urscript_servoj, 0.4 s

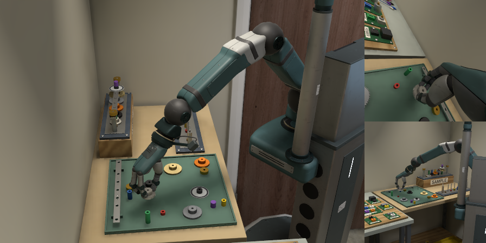R joints -84 33 87 23 0, 110 656 862, 0 0 -100, 10 100 0, 16, tips 15 31 124, 24 61 126, 6 63 126. Torso joints 470. Base. Camera -689 1231 1641, 65 -57 -49, -66 -75 0
servoj([-1.4716, 0.5835, 1.5148, 0.3947, 0.0003])
rq_move(212)
set_thumb([0.015, 0.031, 0.124])
set_index([0.024, 0.061, 0.126])
set_middle([0.006, 0.063, 0.126])
set_torso([0.470])
set_base([0.000, 0.000, 0.0000])

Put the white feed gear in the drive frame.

servoj([-1.3782, 0.3664, 1.7959, 0.3300, -0.0022])
rq_move(253)
set_thumb([0.016, 0.041, 0.122])
set_index([0.023, 0.056, 0.124])
set_middle([0.006, 0.058, 0.124])
